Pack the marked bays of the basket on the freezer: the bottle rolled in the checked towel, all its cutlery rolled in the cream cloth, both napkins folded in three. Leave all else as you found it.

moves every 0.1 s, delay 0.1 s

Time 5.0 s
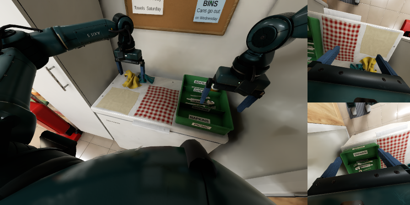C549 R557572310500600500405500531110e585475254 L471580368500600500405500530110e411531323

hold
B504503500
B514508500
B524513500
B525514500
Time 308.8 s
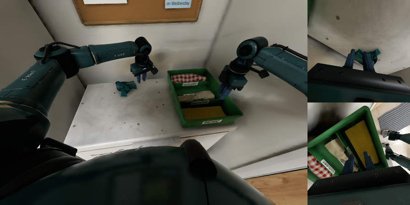C549 R578592342500600500488500401029e610544273 L476600385487597522416501445022e424542328

L470511525504513502500
L470511524504514502500
L470512524504514502500
L470512524503513502500
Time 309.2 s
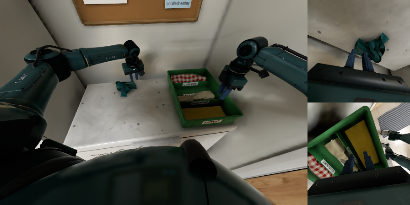C549 R578592342500600500488500401029e610544273 L464605395489595529407501463021e418544326

L472512523503513502500
L482508514502508502500
L493503505501503501500
hold
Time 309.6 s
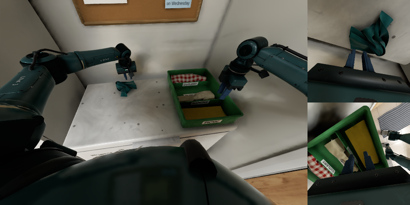C549 R578592342500600500488500401029e610544273 L456608401491594533403499474021e416545325

hold
L501511503501499500500
L502521506501498499500
L502526507500497499500
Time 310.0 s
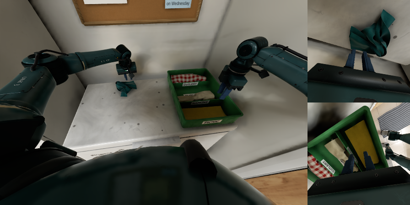C549 R578592342500600500488500401029e610544273 L456612403491594533404500473021e417547325

L501522506500497500500
L501519504
L501516503
L501514502
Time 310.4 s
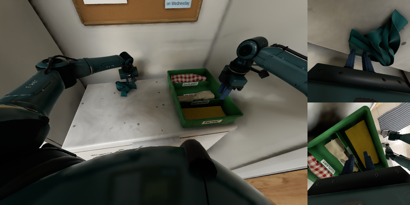C549 R578592342500600500488500401029e610544273 L457620405490594533404500471021e421551326

L501512501
L500507501500500500497
L500502500500500500496
L500500500
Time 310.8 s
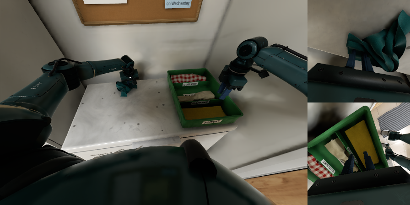C549 R578592342500600500488500401029e610544273 L457624405490594533404500471017e423553326

L500500500500500499503
hold
hold
hold
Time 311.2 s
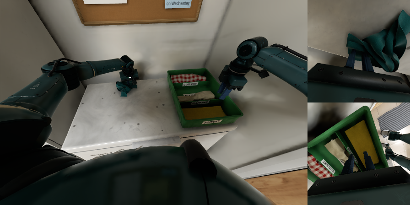C549 R578592342500600500488500401029e610544273 L457624405491594533404501471020e422553326

hold
L499501501
L499502501
L500503501
L500503501
hold
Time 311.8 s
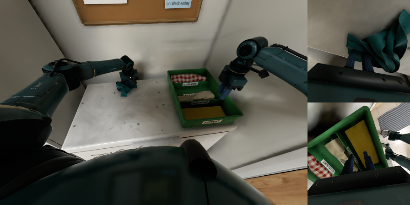C548 R578592342500600500488500401029e610544274 L457624406491594533404501471020e423553326

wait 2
L504503500500502501500
L511504500500506501500
L516504499499509500500
L518505497498510500500
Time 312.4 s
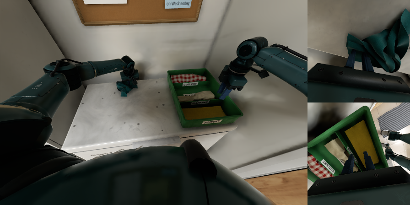C548 R578592342500600500488500401029e610544274 L459624406491594534403500475020e425553327

L518505496498510500500
L518505495499510500500
L518506494498511500500
L517506493497512500500
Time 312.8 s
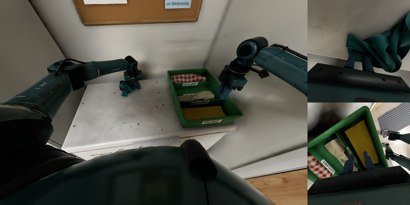C548 R578592342500600500488500401029e610544274 L466624404496594533401499489020e427553327

R500500501 L517506491496513500500
L517506490496513500500
L516507488496513500500
L516507487497513500500
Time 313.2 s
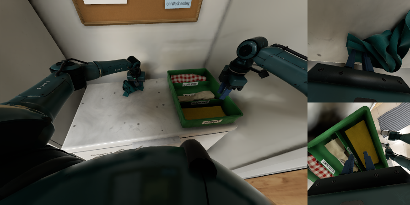C548 R578592342500600500488500401029e610544274 L473624401501596529400499507020e428554328

L514507485496513500500
L513507485496513500500
L512507485496513501500
L511507484496511501500
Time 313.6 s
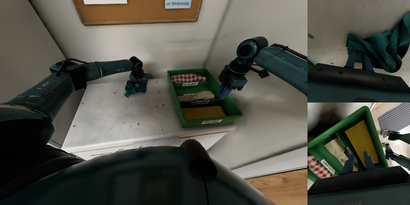C548 R578592342500600500488500401029e610544274 L478625396506597525403499525020e427554328

L510507484496509501500
L509507484497509501500
L508507483497509501500
L508507482496509502500
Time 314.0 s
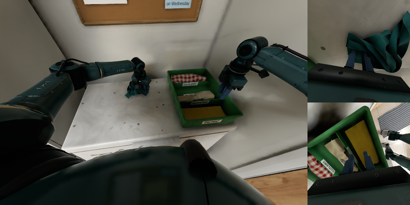C548 R578592342500600500488500401029e610544274 L482625391508597521408499538020e427553327

L507507482496508502500
L508507481497509501500
L507507481497508501500
L507507481496509502500
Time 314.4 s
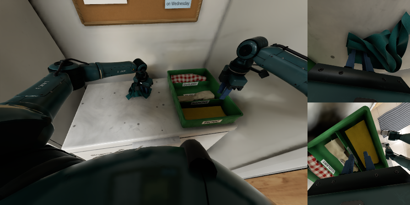C548 R578592342500600500488500401029e610544274 L486625384508598517413499549020e426553327

L507507481496509502500
L507507481497509501500
L506506481497508501500
L506506481496508502500
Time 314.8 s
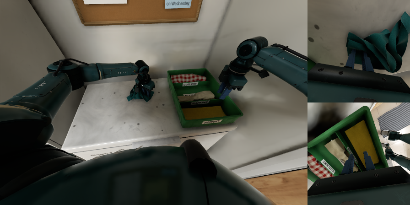C548 R578592342500600500488500401029e610544274 L489625377508599513419499559020e425553327

L506506482497507502500
L507506482498505501500
L506506482498503501500
L506506482498503501500
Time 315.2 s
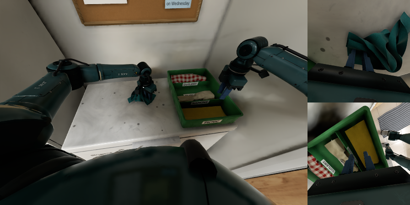C548 R578592342500600500488500401029e610544274 L491625371507599510424499566020e426553327

L506506482498503501500
L505505482498503501500
L505505482497503501500
L506505482498503501500
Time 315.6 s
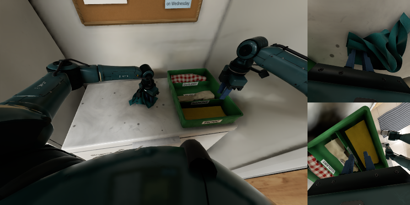C548 R578592342500600500488500401029e610544274 L494625364506600508427499569020e426553327

L506505481498503501500
L506505481498503502500
L505505482498503502500
L505505482498503501500
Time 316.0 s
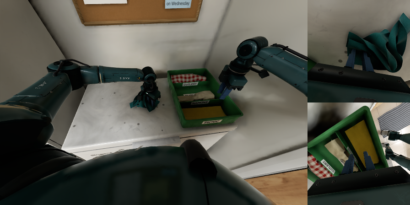C548 R578592342500600500488500401029e610544274 L496625358504600506430499572020e426553327

L505505482498503501500
L505505482498503501500
L505505482498503501500
L505505481498503501500
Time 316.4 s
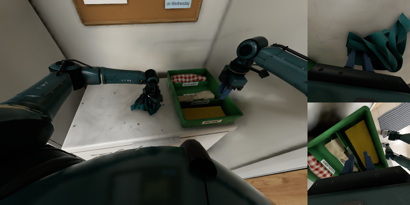C548 R578592342500600500488500401029e610544274 L499625350503600504434499575020e427553327

L504504485498503501500
L502504491
hold
hold
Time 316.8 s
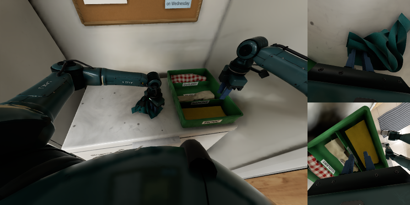C548 R578592342500600500488500401029e610544274 L500625347502600503436499576020e428554328

hold
L500500499
L500495500499500500505
R500500500 L501491502
L501489504500500500510
L503490506499500501500
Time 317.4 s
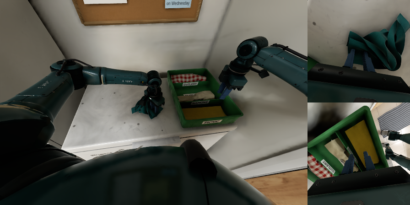C549 R578592342500600500488500401029e610544273 L500622347502600502436500576030e428552328

L505491509498500501506
L507492513498500501500
L508493514499500501500
L505496510
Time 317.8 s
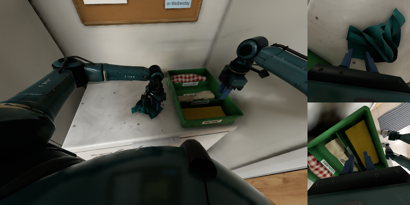C549 R578592342500600500488500401029e610544273 L503619352501600500435501576036e432551329

hold
hold
hold
L506503501
